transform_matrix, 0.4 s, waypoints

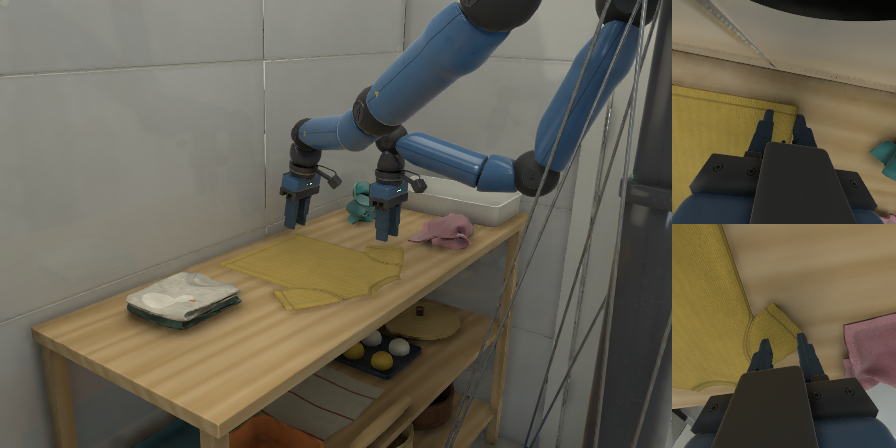R 491 -48 48, 0 0 -100, 18 -98 0, 37. L 700 56 47, 17 3 -99, 18 -98 0, 30. Base. Camera -431 1030 526, 68 -67 -31, -70 -72 2
right matrix: 0.984 0.176 -0.002 0.491 0.176 -0.984 0.000 -0.048 -0.002 0.000 -1.000 0.048; gripper: 0.037
left matrix: 0.970 0.177 0.169 0.700 0.174 -0.984 0.031 0.056 0.172 -0.001 -0.985 0.047; gripper: 0.030
base: 0.000 0.000 0.000

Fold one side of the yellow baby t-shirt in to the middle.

right matrix: 0.984 0.176 -0.002 0.491 0.176 -0.984 0.000 -0.049 -0.001 0.000 -1.000 0.017
left matrix: 0.970 0.176 0.169 0.701 0.173 -0.984 0.031 0.057 0.172 0.000 -0.985 0.017
